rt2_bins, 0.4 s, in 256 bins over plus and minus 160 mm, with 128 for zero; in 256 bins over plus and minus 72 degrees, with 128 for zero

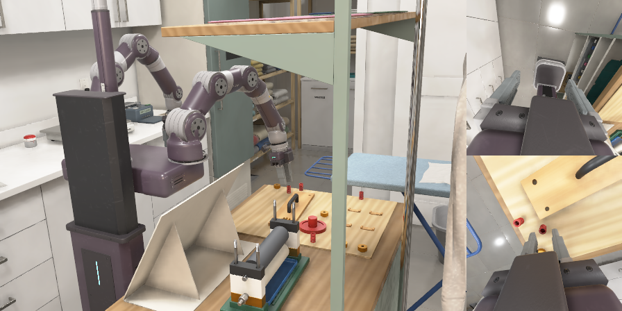R 504 -338 61, -3 -20 -98, -98 18 -1, 32. L 444 134 178, 0 0 -100, 0 -100 0, 94. Base. Camera -1117 -1024 693, 83 47 -28, 48 -88 -5

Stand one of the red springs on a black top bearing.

0 127 121 121 127 129 129 168 128 128 128 128 128 128 0 128 128 128
